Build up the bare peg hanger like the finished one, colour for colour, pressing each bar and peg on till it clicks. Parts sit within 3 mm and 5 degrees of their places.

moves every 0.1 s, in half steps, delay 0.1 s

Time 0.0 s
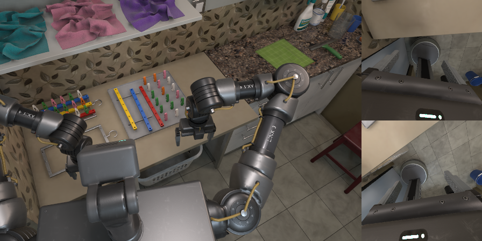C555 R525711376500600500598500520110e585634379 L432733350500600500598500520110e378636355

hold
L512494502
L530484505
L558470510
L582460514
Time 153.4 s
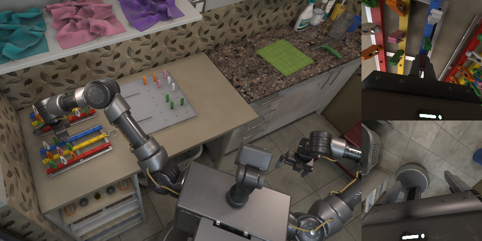C555 R644777379500600500594500466110e698701351 L381770410500600500448500585011e443677403

L502500498
L502502498
L500496500
L500470500
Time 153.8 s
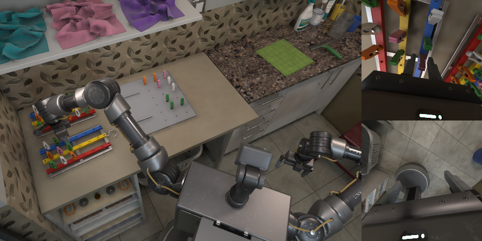C555 R645777379500600500594500466110e698701351 L382770410500600500448500585030e443677403

L500442500
L506428500
L516434504
L540458517500508500500e542466501
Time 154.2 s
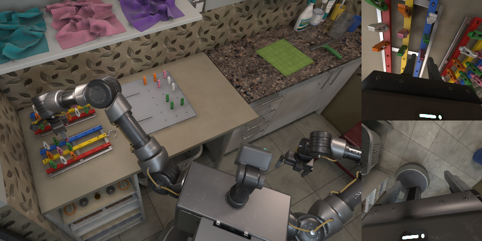C555 R645777379500600500594500466110e698701351 L382759410500600500448500585030e445672400

L567484532500516500500
L587498542500528500500
L597502545500536500500
L601504545500540500500
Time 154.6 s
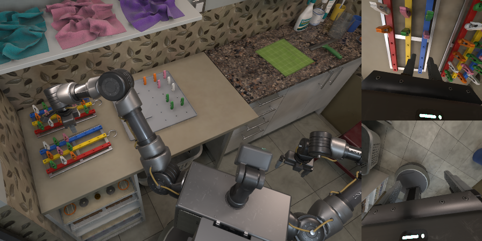C555 R645777379500600500594500466110e698701351 L396756417500600500460500592030e456667404

L599506543500540500500
L599506543500540498500
L599504545500540498500e585496526
L599504545500540498500e586496520
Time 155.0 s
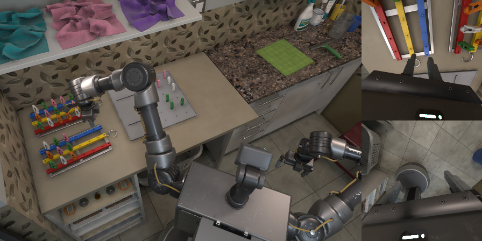C555 R645777379500600500594500466110e698701351 L416757426500600500488500599030e474667414

L599504545500540500500e586500518
L599504545500540500500
L599504545500538500500
L601504545500540498500
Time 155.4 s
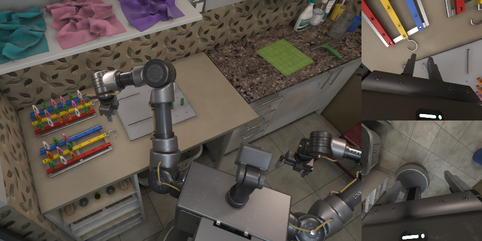C555 R645777379500600500594500466110e698701351 L433758434499600500512500599030e492667418

L599504545500540498500
L599504545500540500500
L599504545500540500500
L599504545500540500500e568508492
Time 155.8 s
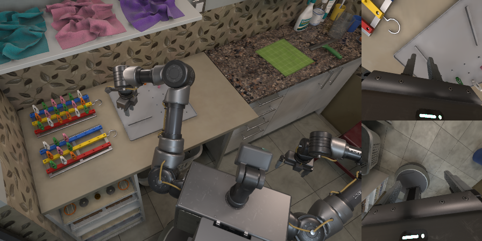C555 R645777379500600500594500466110e698701351 L456759445499600500542500591030e509669420

L599504545500540498500
L599504545500540498500
L597504545500540500500
L599504545500540500500
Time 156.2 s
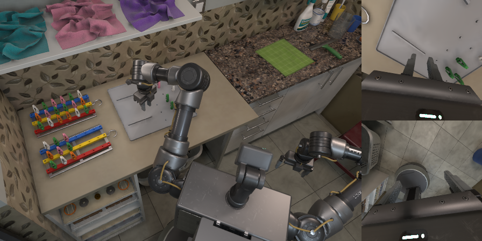C555 R645777379500600500594500466110e698701351 L475760454500600500566500575030e523671418

L599504545500540500500
L597504545500540498500
L593506542500538498500e534512491
L575510534500526498500
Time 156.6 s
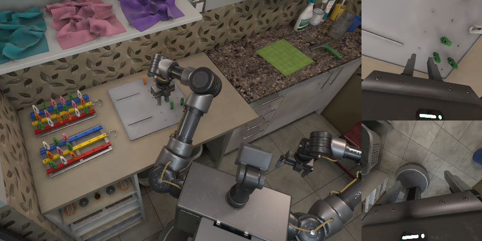C555 R645777379500600500594500466110e698701351 L495761463500600499584501554030e534675417

L555512523502514500500
L530510513
hold
hold
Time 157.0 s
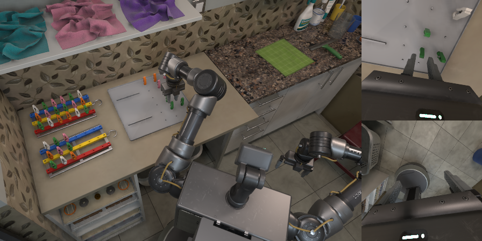C555 R645777379500600500594500466110e698701351 L505763468499600500589501546030e539677416

hold
hold
L498532500
L498562502
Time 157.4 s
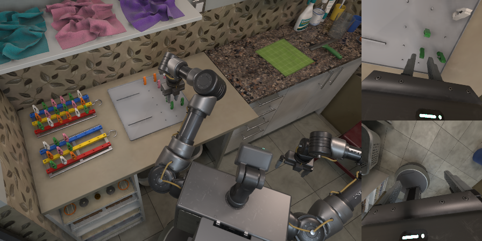C555 R645777379500600500594500466110e698701351 L505763468500600500589500546030e539677416

L500568502
L500546502
L500522498
L500508498
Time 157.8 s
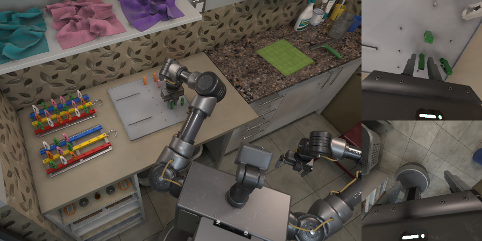C555 R645777379500600500594500466110e698701351 L505774468500600500589500546030e540684420

hold
L500502500
L500500500500500500470
hold
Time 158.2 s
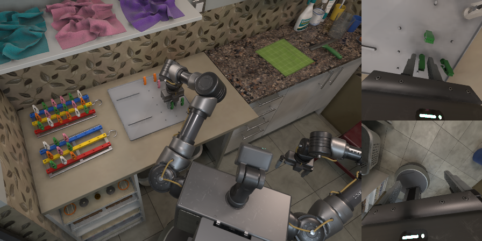C555 R645777379500600500594500466110e698701351 L505775468500600500589500546030e541685420

hold
hold
hold
hold
hold
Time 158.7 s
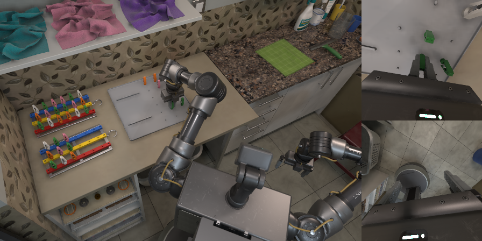C555 R645777379500600500594500466110e698701351 L505775468500600500589500546011e541685420

L500490500
L496480498
L486472492e486476492
L470472481500498500500
L447478469500486500500
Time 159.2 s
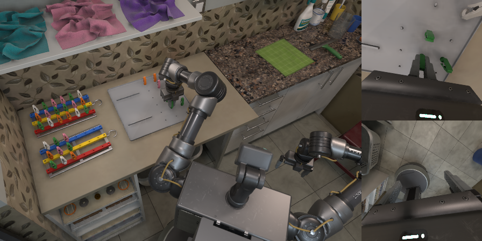C555 R645777379500600500594500466110e698701351 L504772467500600500589500546011e540683419

L427488458498472500500
L415496452498464500500
L413498450500462500500
L415496452500462500500
